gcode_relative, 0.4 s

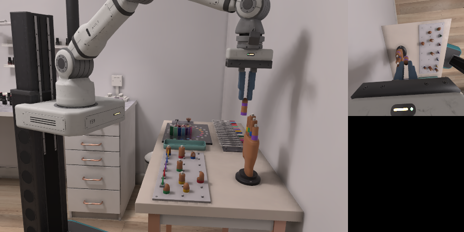R 731 -101 248, 0 1 -100, -93 -36 0, 11. Base. Camera 872 -884 361, -39 89 -22, 91 41 3

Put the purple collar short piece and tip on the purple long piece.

G91 G1 X9.9 Y4.4 Z0.6 A0.0 B0.0 C0.0 S5.2
